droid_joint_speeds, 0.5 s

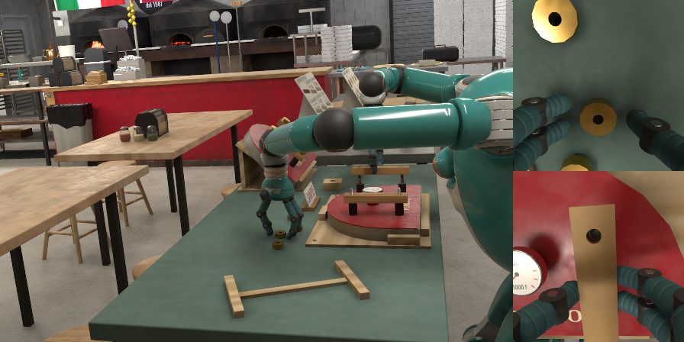R joints 100 73 -61 135 -79 88 -4, 354 -151 118, 0 7 -100, -1 -100 -7, 24, tips 0 -21 145, 12 20 147, -12 20 146. L joints 108 44 -88 76 -83 77 39, 579 104 11, 0 0 -100, 97 -26 0, 45, tips 0 32 146, 12 -30 147, -12 -31 147. Torso joints 420. Base. Camera 191 1558 522, 28 -93 -22, -96 -27 -8

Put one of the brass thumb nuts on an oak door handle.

[-0.07, -0.06, -0.07, 0.01, -0.13, 0.00, 0.03, 0.93, 0.000, 0.000, 0.000, 0.000, 0.000, 0.000, 0.000, 0.000, 0.000, 0.00, 0.00, 0.00, 0.00, 0.00, 0.00, 0.00, 0.77, 0.000, -0.019, 0.000, 0.000, 0.019, 0.000, 0.000, 0.016, 0.000, 0.000, 0.000, 0.000, 0.000]
